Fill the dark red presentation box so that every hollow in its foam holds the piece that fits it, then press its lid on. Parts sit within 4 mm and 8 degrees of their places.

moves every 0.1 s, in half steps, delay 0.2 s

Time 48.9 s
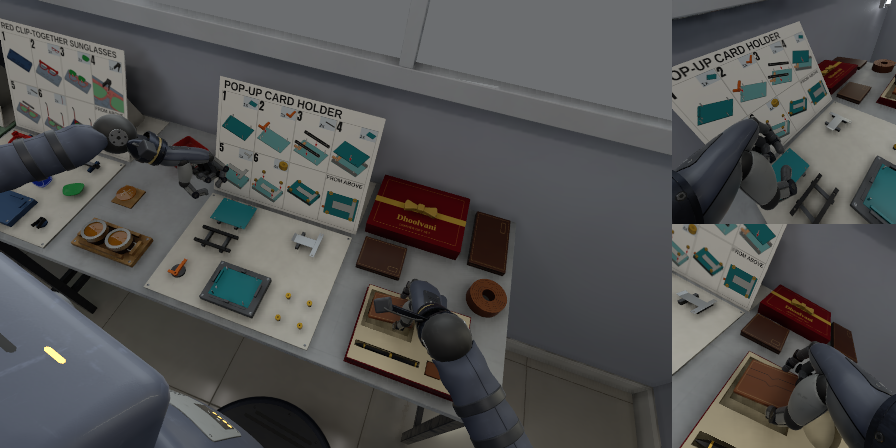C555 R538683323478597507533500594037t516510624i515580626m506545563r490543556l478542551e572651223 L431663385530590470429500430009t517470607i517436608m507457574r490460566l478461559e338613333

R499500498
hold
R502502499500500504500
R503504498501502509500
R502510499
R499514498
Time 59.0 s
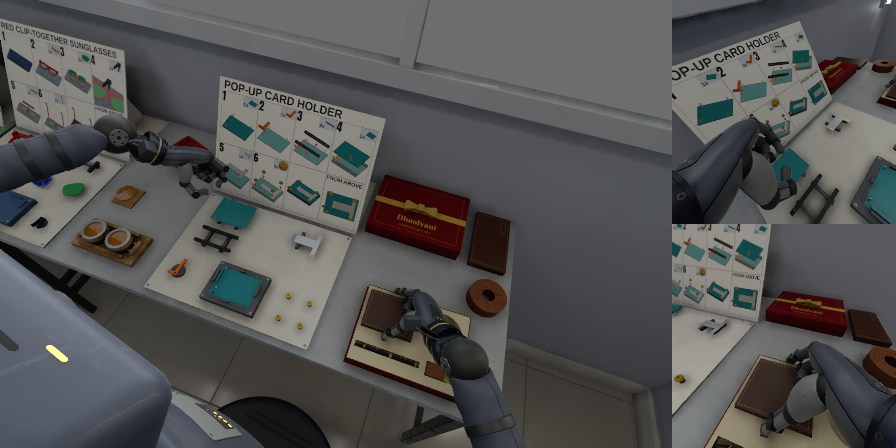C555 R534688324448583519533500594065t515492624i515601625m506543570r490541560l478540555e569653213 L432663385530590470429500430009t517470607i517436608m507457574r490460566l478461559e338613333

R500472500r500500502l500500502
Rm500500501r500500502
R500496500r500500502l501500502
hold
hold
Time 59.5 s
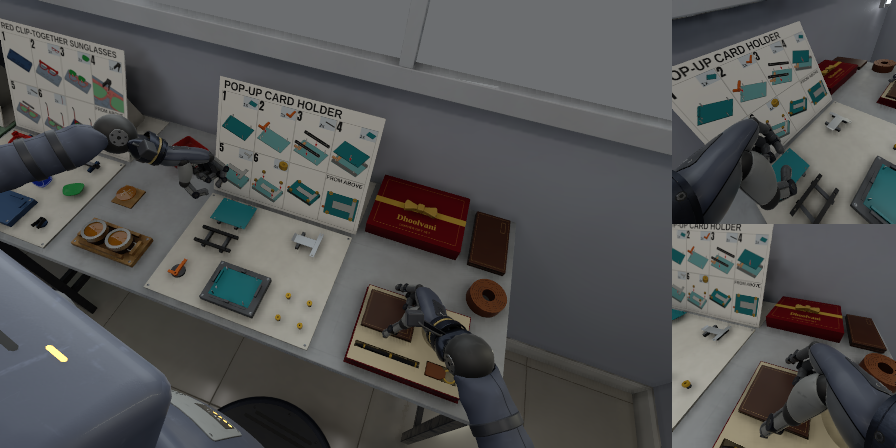C555 R534682324448584519534500594065t515491624i515600625m506543574r490541564l478540557e570651213 L432663385530590470429500430009t517470607i517436608m507457574r490460566l478461559e338613333

R513486502500502500500t500499500i500503499l500499501
R529472506501504502500
R557474510502510503500
R581486515502516503500
R592494518503518505500
R594498517503516505500
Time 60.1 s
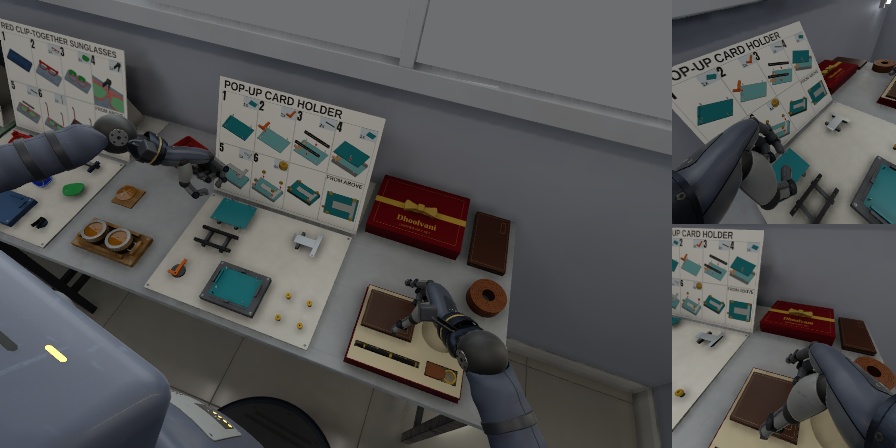C555 R541678325448583521537499593067t515490624i515601625m506543574r490541566l478539559e572648213 L431663385530590470429500430009t517470607i517436608m507457574r490460566l478461559e338613333

R594498517503516505500
R593498519502518503500
R593498519502518503500
R592500518503518505500
R592500518503518505500
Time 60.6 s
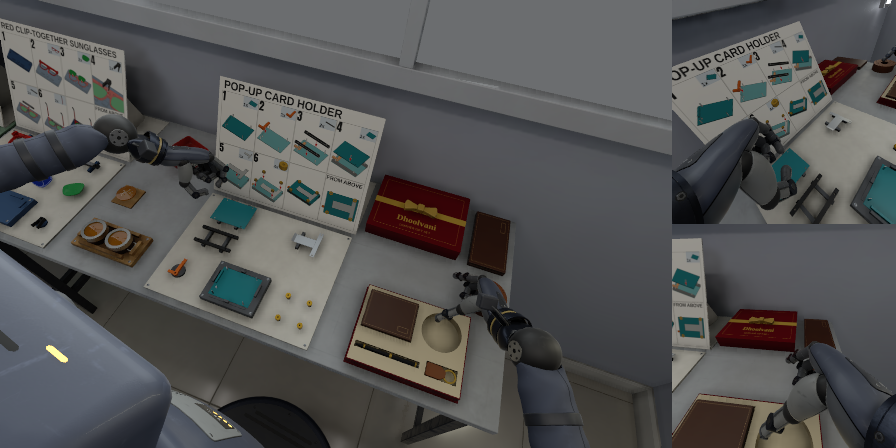C555 R566677330449580532551499586067t515490624i515601625m506543574r490541566l478539559e574645214 L432663385530590470429500430009t517470607i517436608m507457574r490460566l478461559e338613333

R586504516502518503500
R567514511501514502500
R544522507501508502500
R521516504
hold
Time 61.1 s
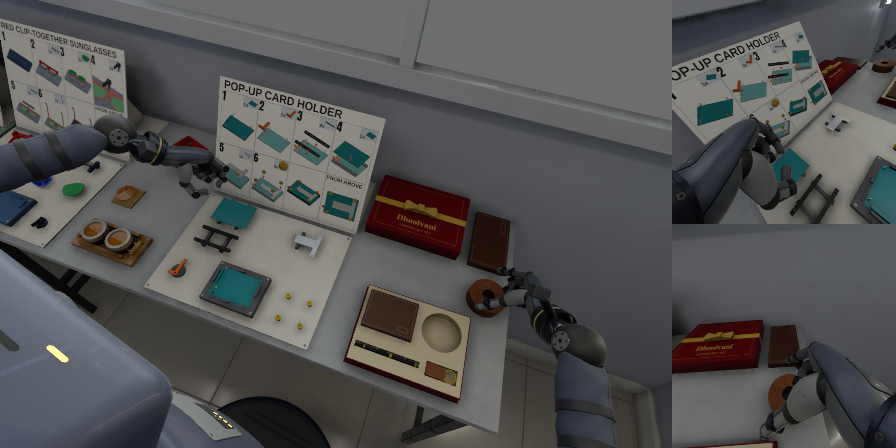C555 R589678335451577541564500577067t515490624i515601625m506543574r490541566l478539559e574647219 L432663385530590470429500430009t517470607i517436608m507457574r490460566l478461559e338613333

hold
hold
R500516500500502500500
R500534500
R500540500501502497500
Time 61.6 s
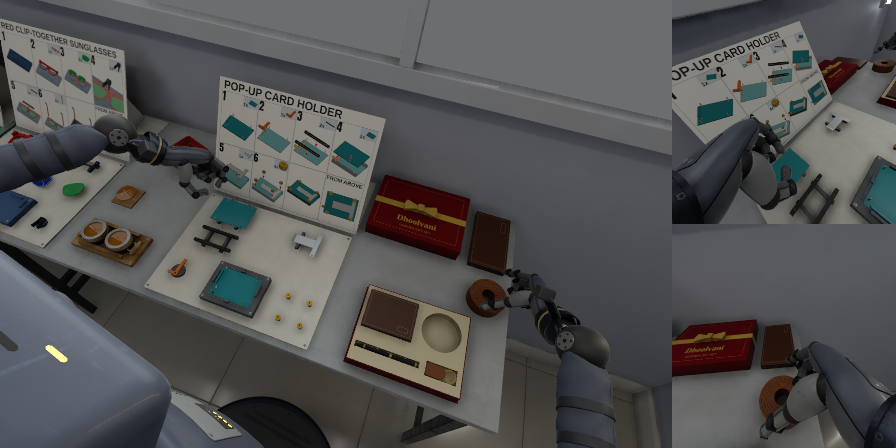C555 R592680335451576542565500576067t515490624i515601625m506543574r490541566l478539559e574648221 L432663385530590470429500430009t517470607i517436608m507457574r490460566l478461559e338613333

R500534500
R499528498
R500522500
R500512500
hold
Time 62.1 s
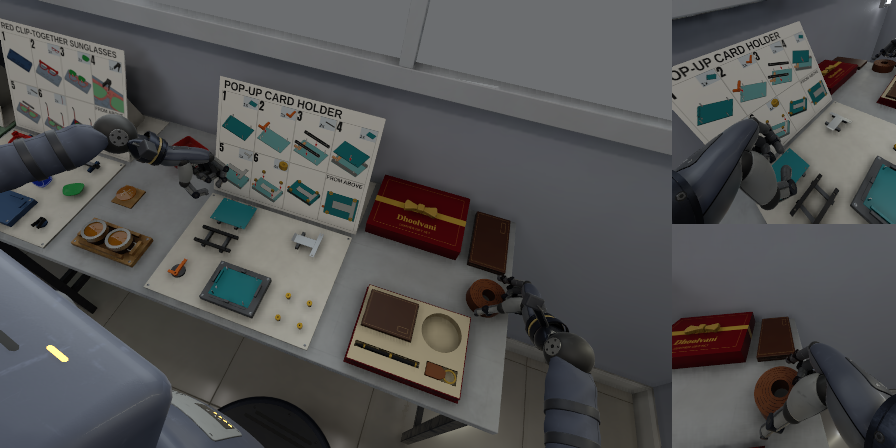C555 R592689335452577543566499575067t515490624i515601625m506543574r490541566l478539559e571651221 L432663385530590470429500430009t517470607i517436608m507457574r490460566l478461559e338613333

hold
hold
Rt500506500i500496500
Ri500496500
Ri500498500
Rt500500501i500506498
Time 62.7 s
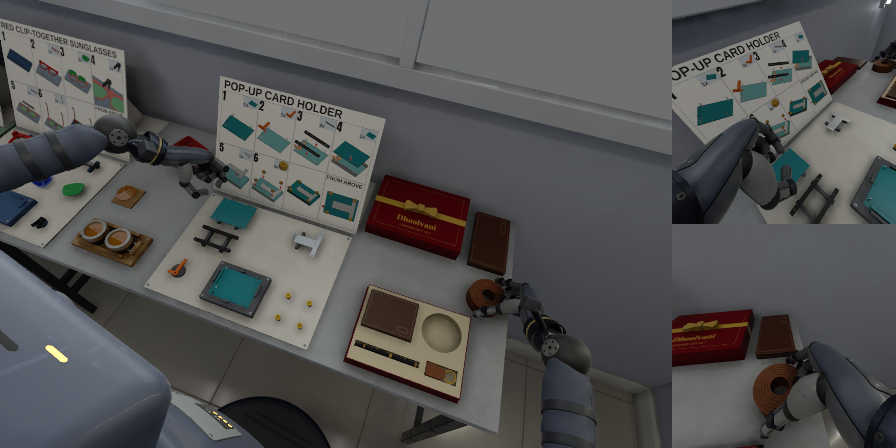C555 R592690335452577543566499575062t515493624i515597626m506543574r490541566l478539559e571652221 L432663385530590470429500430009t517470607i517436608m507457574r490460566l478461559e338613333

Rt500506503i500498500m500500499r500500499l501500499
Rt500514504i500489502m500500497r500500497l501501498
Rt500520503i500482502l501501497
Rm500500497r500500497
Ri501485501m500500497r500500497l501500498
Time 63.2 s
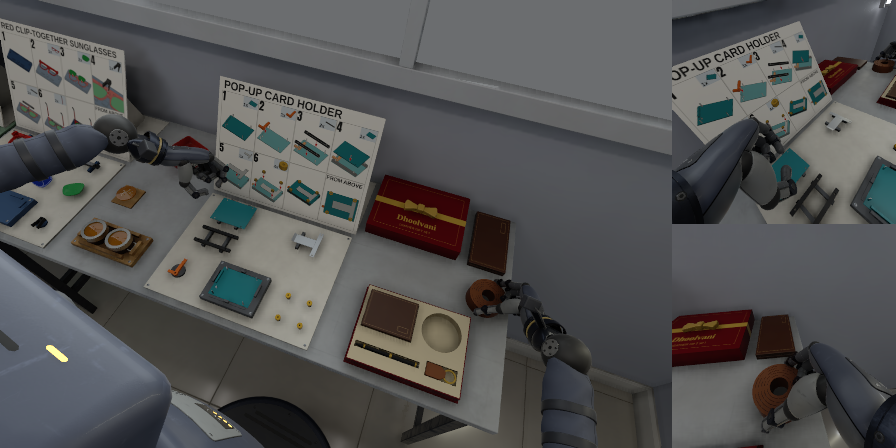C555 R592690335452577543566499575056t515497625i515593627m506543572r490541564l479539558e571652221 L432663385530590470429500430009t517470607i517436608m507457574r490460566l478461559e338613333

Rm500500497l500500498
Ri501484501m500500497r500500497l500500498
Rt500518501i501483501m500500497l500500498
Rm500500497r500501497l500501498
R500490500
R500472500m500501497r500501498l500501498
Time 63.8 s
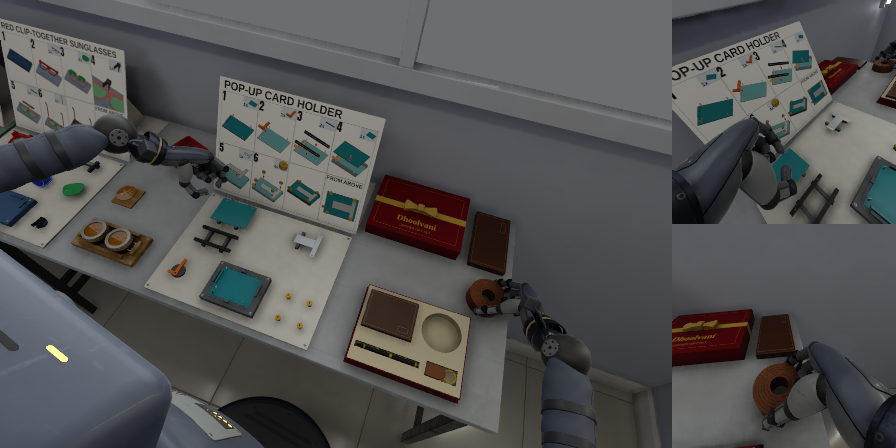C555 R592691335452577542566499575054t515499626i515592627m506543567r490540560l479540554e571652221 L432663385530590470429500430009t517470607i517436608m507457574r490460566l478461559e338613333

R491454493
R472444480e517464466
R452450466t502517501m500501499r500501499l500501499
R435470453499500503500
R426488446
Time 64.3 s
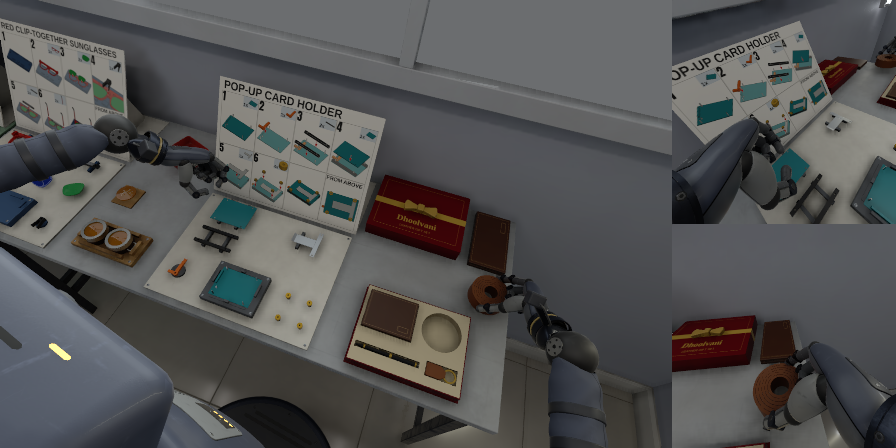C555 R589682334452577543566499575054t514499626i515592627m506544563r490542557l478541551e573647217 L432664385530590470429500430009t517470607i517436608m507457574r490460566l478461559e338613333

R423496445
R424498447
R426500451
R442510460
R467524475
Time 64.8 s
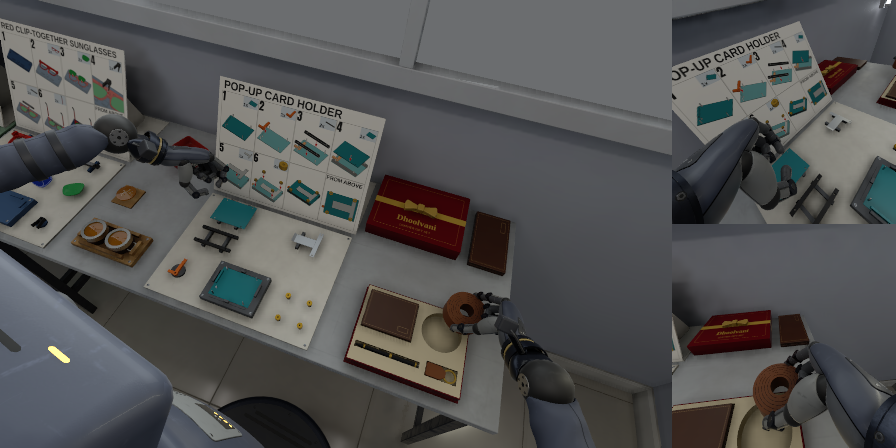C555 R570678320452577543566500575055t514499625i515592627m506545563r490542556l478542551e574636200 L432663385530590470429500430009t517470607i517436608m507457574r490460566l478461559e338613333

R487526489
hold
R500504500
hold
hold
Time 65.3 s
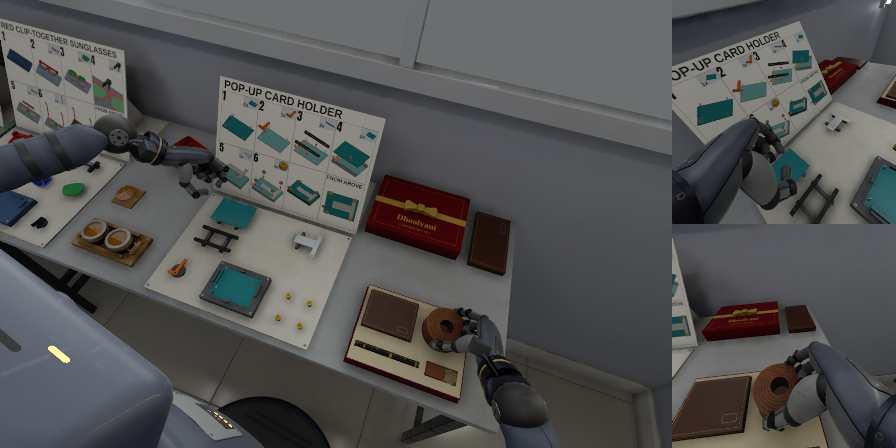C555 R562683314452577543566500575055t514499625i515592627m506545563r490542556l478542551e571636195 L432663385530590470429500430009t517470607i517436608m507457574r490460566l478461559e338613333

R500502500
R500504500499500498500
R497508499
R497512499
R500518500t502517502i500483501r499501500
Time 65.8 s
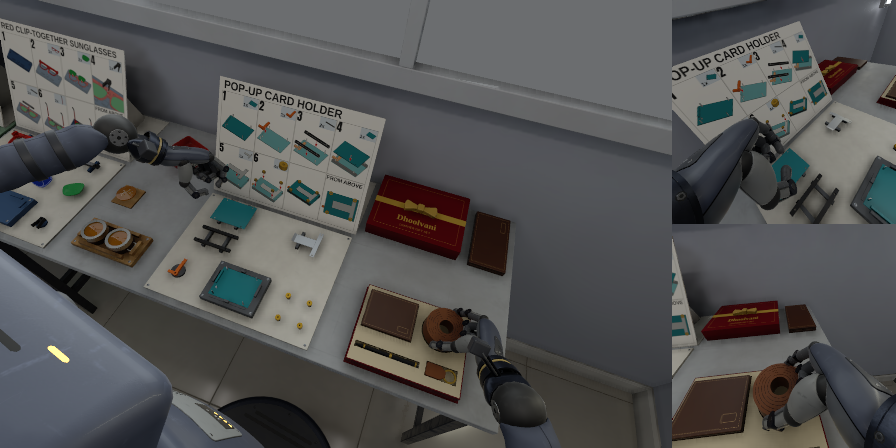C555 R562683314452577542566500575055t514499625i515592627m506545563r490542556l478542551e571637195 L432663385530590470429500430009t517470607i517436608m507457574r490460566l478461559e338613333

R500518500
R500516500t502519501i500482501
R500514500
hold
hold
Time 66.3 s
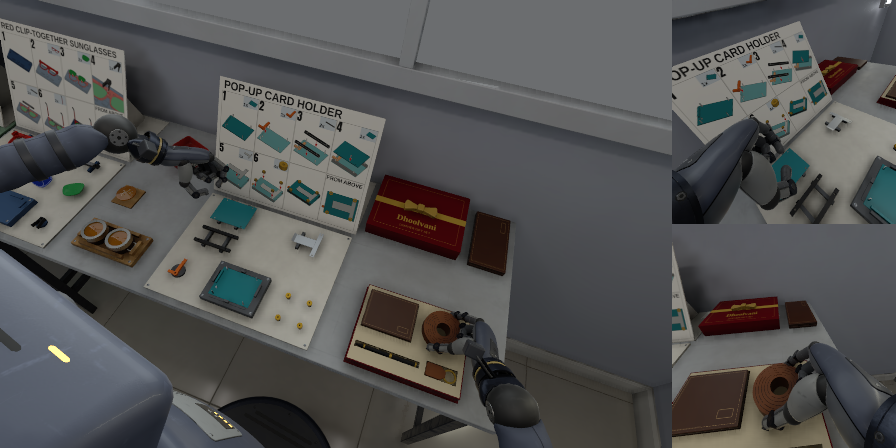C555 R561688314452577542566500575055t515499626i514592627m506545563r490543556l478542551e570640195 L432663385530590470429500430009t517470607i517436608m507457574r490460566l478461559e338613333

hold
Rt500513501i501486501
Rt500504501i500495501
Rt500499500i500501500
R500494500
R500486500
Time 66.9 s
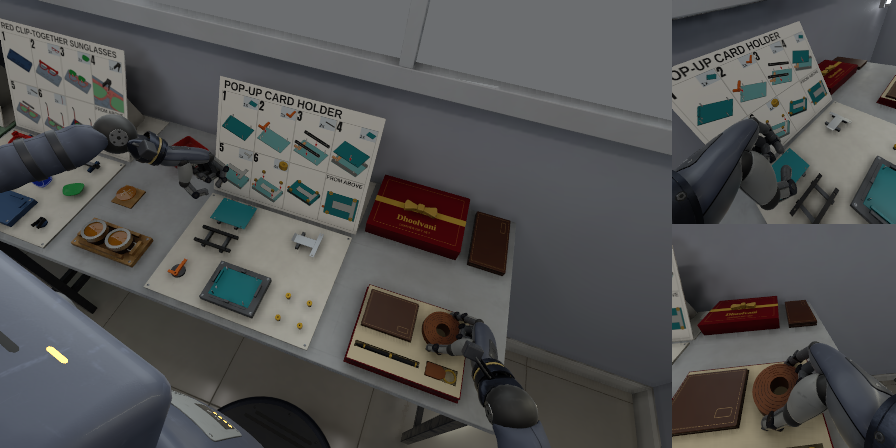C555 R561688314452577542566500575056t516498625i515593627m506545563r489543556l478542551e569640195 L432663385530590470429500430009t517470607i517436608m507457574r490460566l478461559e338613333

R500472500
R500468500
R500478500t500499500i500502500m500499504r500499502l500499501
Rt499497499i500505499m500499506r500498506l501498505
Rt499496499i500505499m500500506r500499504l501499504
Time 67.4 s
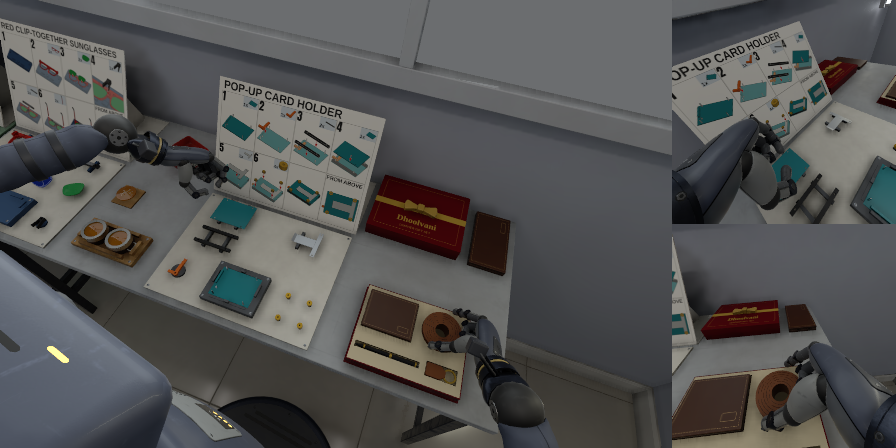C555 R561683314452577542566500575057t516498625i515593627m506545563r490543556l478542551e571637195 L432663385530590470429500430009t517470607i517436608m507457574r490460566l478461559e338613333

Ri500504499m500500506r501497504l501498504
R499498503t500503499i501501499m500499506r500499505l501499505
R499484517500498500500t500511500i500492500
R500470539499494498500t500512500i500490500m500500502
R502472571499490498500t500512500i500490500r500500501l500500501e501558569
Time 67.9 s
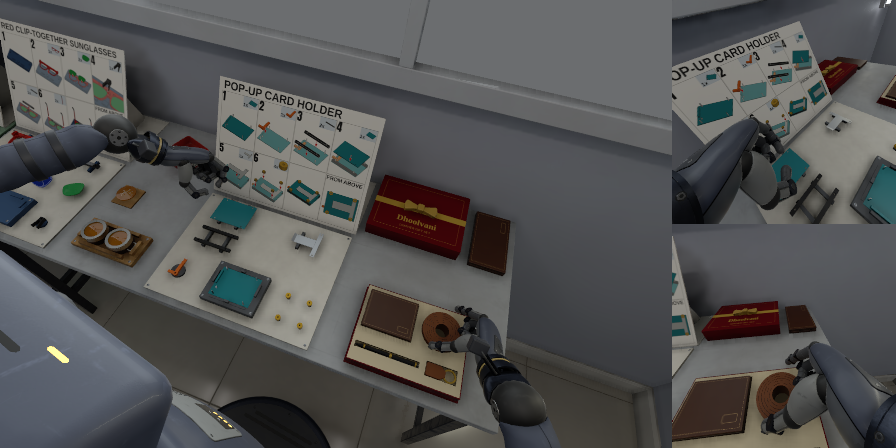C555 R561682315452577542566500575059t515497624i515597626m506543573r490540564l479539558e571637195 L432663385530590470429500430009t517470607i517436608m507457574r490460566l478461559e338613333

R501480595499488498500t500511500i500491500e492582600
R496484607498486497500t500511500i500491500
R497486609498486497500t500509500i500490500
R498488610498486497500t500499500i500500499
R497488609500486496500t501509499i501491499m500500499r500500499l500500499
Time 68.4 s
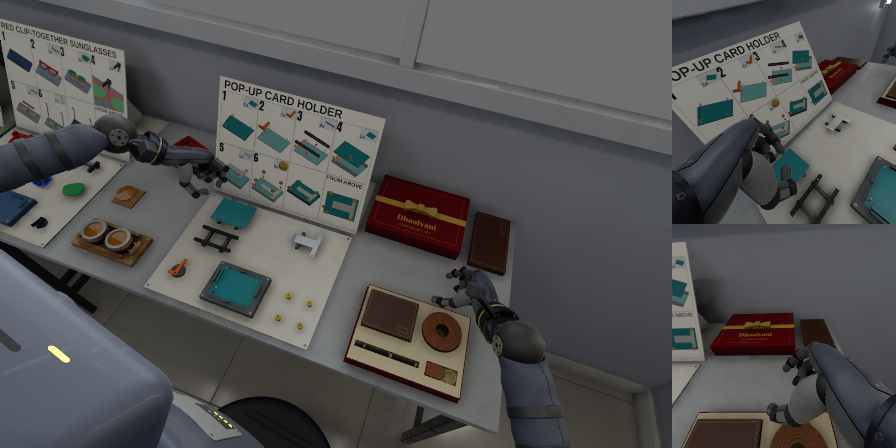C555 R561676337449579535557500582032t515516625i515581626m506544574r490540566l479539560e571650216 L432663385530590470429500430009t517470607i517436608m507457574r490460566l478461559e338613333

R497488609500486496500t500501500i500495500m500500501r501500500l501500500
R499488608500488496500t500499500i500498500m500500501r500500501
R499488608498488497500t500512498i501488498m500500499r500500499l500500499
R500492609498488497500t500501500i500499500m500500499r499500500l499500500
R500494609500488496500m500500501
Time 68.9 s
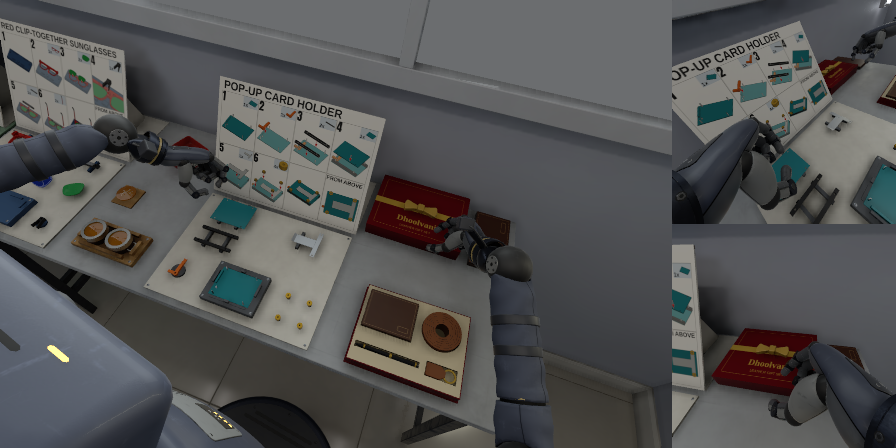C555 R560673366447581527545500589025t515519624i515574625m506544575r490540566l479539559e568654250 L432663385530590470429500430009t517470607i517436608m507457574r490460566l478461559e338613333

R501496604500488496500i499506501m500500501r500500501l500500501
R501506583500490496500
R501518557500494496500l501500500
R502518527
R504508507
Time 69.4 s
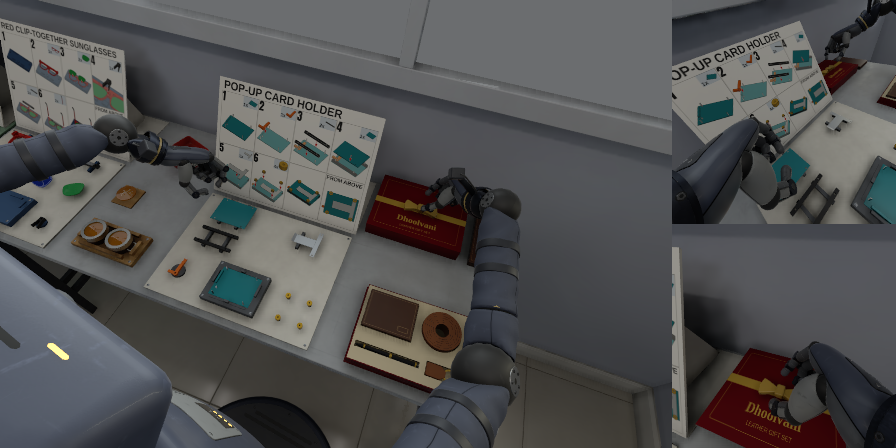C555 R559673392446582518534501594023t515521624i515573626m506544575r490540566l478539560e557642282 L431663385530590470429500430009t517470607i517436608m507457574r490460566l478461559e338613333

hold
hold
hold
hold
R499516498
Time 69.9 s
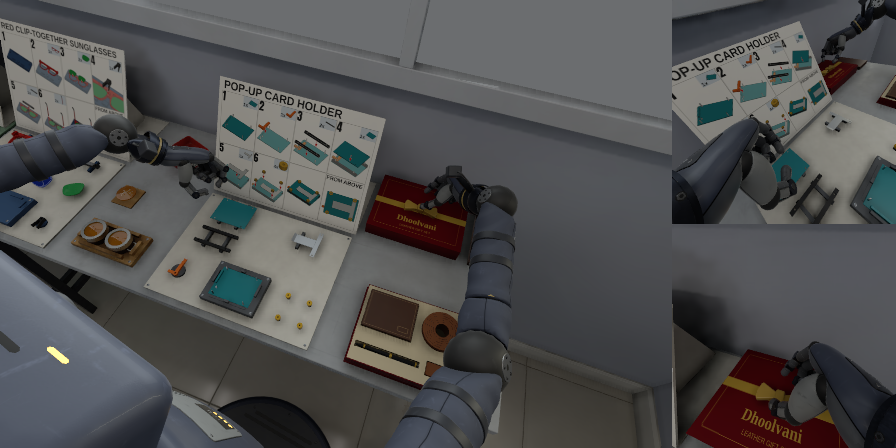C555 R560675394447583519534500594023t515520624i515574626m506544575r490540566l479539560e554640286 L432663385530590470429500430009t517470607i517436608m507457574r490460566l478461559e338613333

R499532498
R499538498
R500534500
R500526500
R500520500
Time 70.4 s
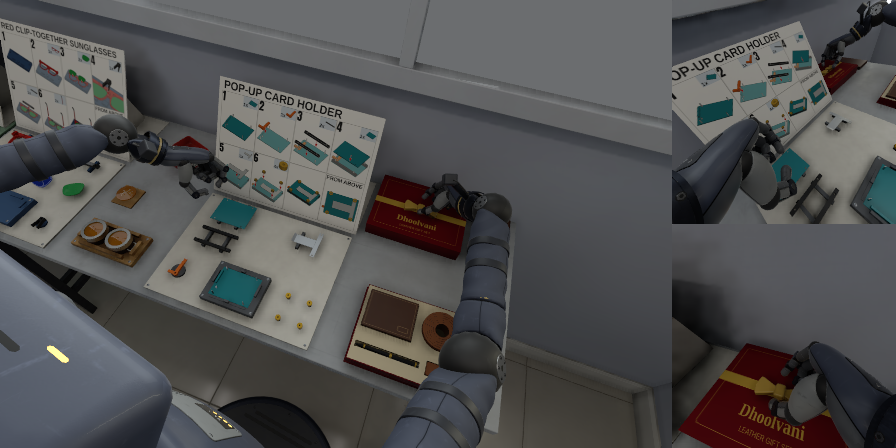C555 R560681394447583519534501594023t515520624i515574626m506544575r490540566l479539560e553642286 L432663385530590470429500430009t517470607i517436608m507457574r490460566l478461559e338613333

hold
hold
hold
Rt500505500i500494500
hold
Rt500505500i500494500
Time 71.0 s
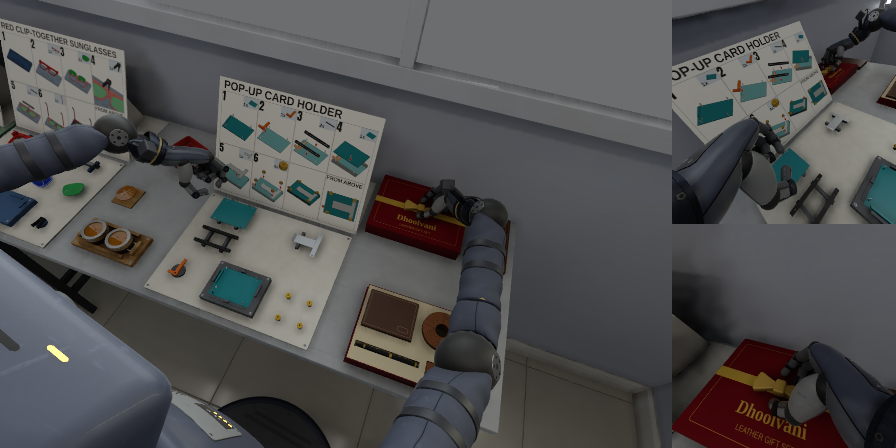C555 R560684394447583519534500594023t515520624i515574626m506544575r490540566l479539560e552643287 L432663385530590470429500430009t517470607i517436608m507457574r490460566l478461559e338613333

Rt500504500i500494500
Rt500504500i500494500
Rt499504500i500494500
Rt500504500i501493500
Rt500501500i500496499
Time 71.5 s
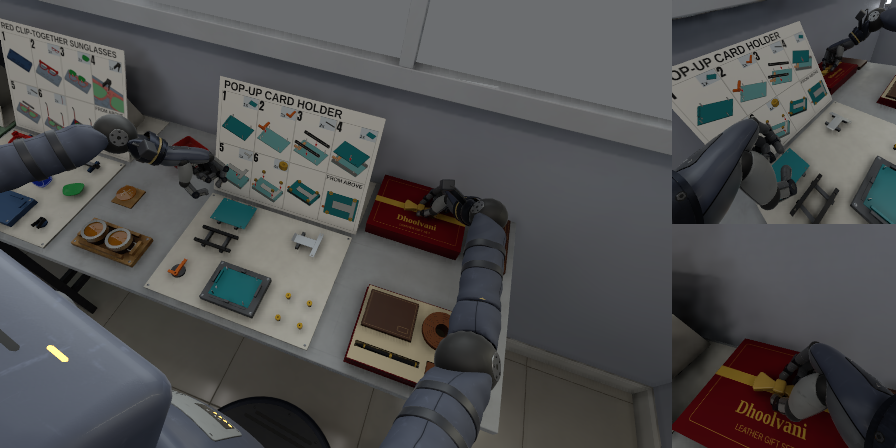C555 R560684394447583519534500594012t515527624i515564626m506543574r490540566l479539560e552643287 L432663385530590470429500430009t517470607i517436608m507457574r490460566l478461559e338613333

Rt501506498i501493497m500500498r500500499l500500499
Rt501511497i502490496m500500497r500500497l501500497
Rm500500497
Ri502490497m500500497r500500497l501500497
Ri501490497m500500497r500500497
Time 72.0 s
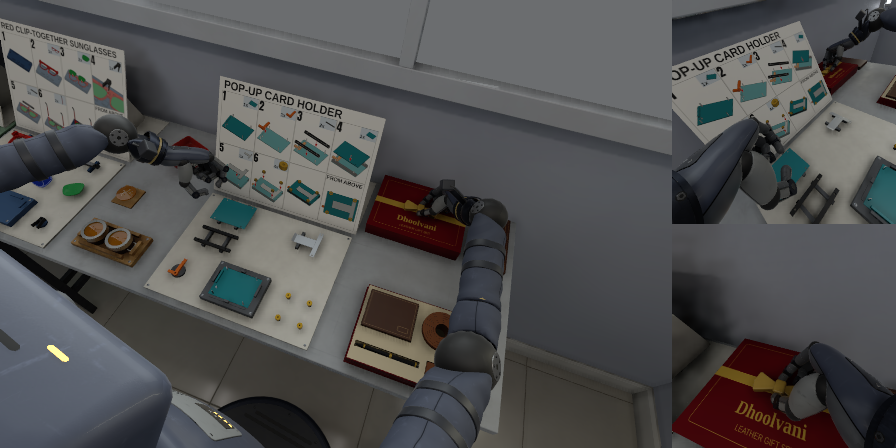C555 R560685394447583519534500594009t515529624i516561625m506544572r490540564l479539558e552643287 L432663385530590470429500430009t517470607i517436608m507457574r490460566l478461559e338613333

Rm500500497r500500497l500500498
Rm500500497r500500497l500500498
hold
R500496500m500500497r500501497l500501498
R500478500
R500458493t501511497m500500497l500501498
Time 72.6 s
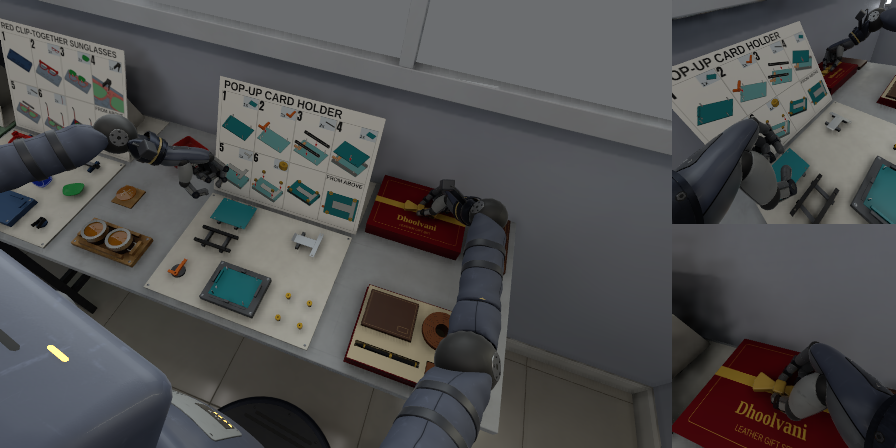C555 R560685394447583519534500594009t515529624i516561625m506544567r490540559l479539554e552643287 L432663385530590470429500430009t517470607i517436608m507457574r490460566l478461559e338613333

R495450468r500501499
R489454439
R486468418m500501499r500501499l500501499e551534409
R484480407
R482490404501498502500
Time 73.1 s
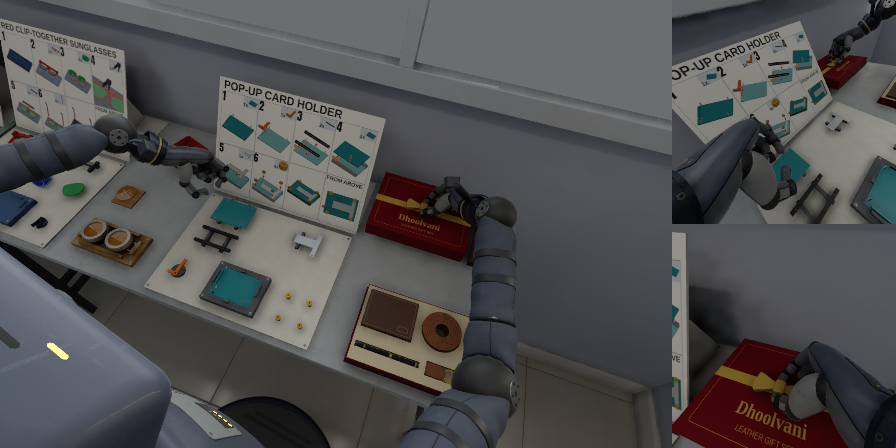C555 R558674385448583519534500594009t515529624i516561625m507544564r490541557l478540551e558646278 L431663385530590470429500430009t517470607i517436608m507457574r490460566l478461559e338613333

R482492406t501510497r499501499l500501500
R483494405
R483494405
R483494405
R483496405
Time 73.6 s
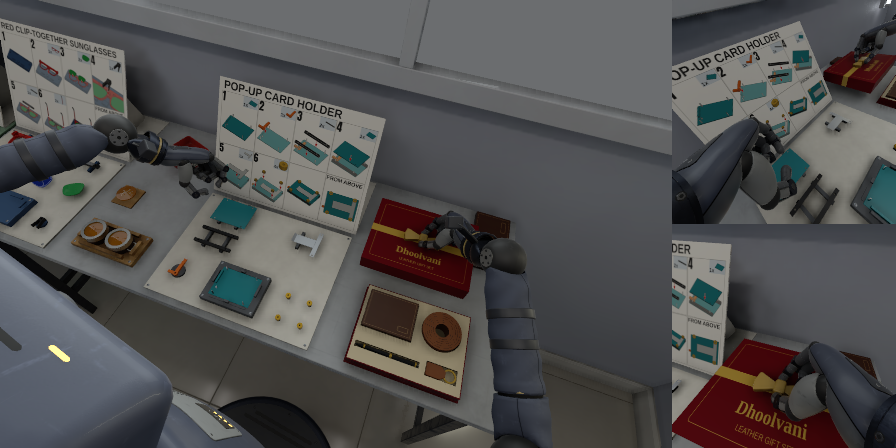C555 R553672360448583520534499594009t515529624i516561625m507545563r490542556l478542551e568653252 L432663385530590470429500430009t517470607i517436608m507457574r490460566l478461559e338614333

R483496405
R483496405
R483496405
R485496404
R486500406e513428401
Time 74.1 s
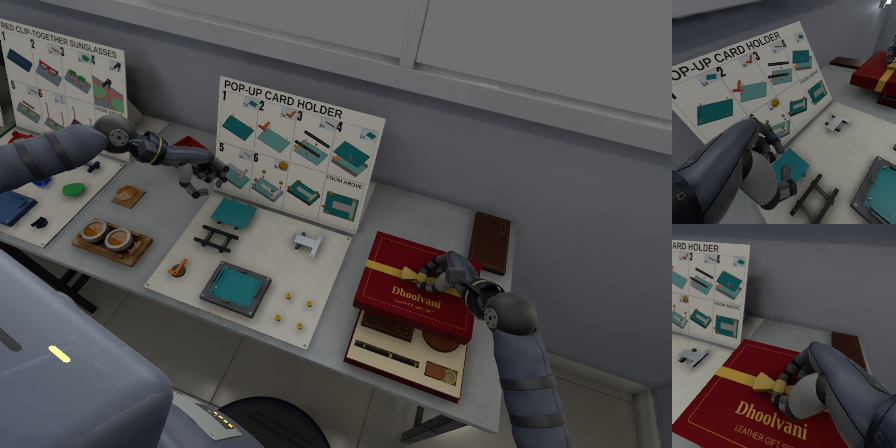C555 R548671334448583520534499594009t515529624i515561625m507545563r490542556l478542551e573650226 L432663385530590470429500430009t517470607i517436608m507457574r490460566l478461559e338614333

R486504413
R487516438
R491526466498498501500
R498520485
hold
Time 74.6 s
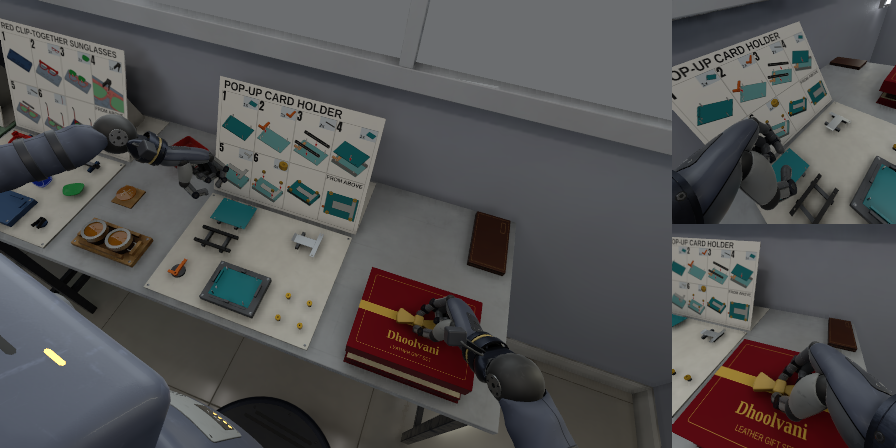C555 R544673313448583519534499594009t515529624i515561625m507545563r490542556l478542551e576633202 L431663385530590470429500430009t517470607i517436608m507457574r490460566l478461559e338613333

hold
hold
R500506500
R500514500502500499500
R500520500
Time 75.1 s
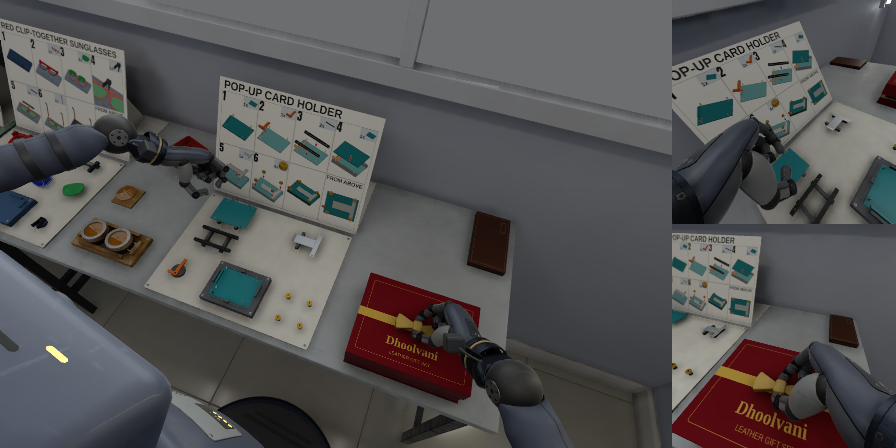C555 R544675312447583519533500594009t515529624i515561625m507545563r490542556l478542551e576631201 L432663385530590470429500430009t517470607i517436608m507457574r490460566l478461559e338613333

R500520500
R500516500
R500512500
hold
R500502500
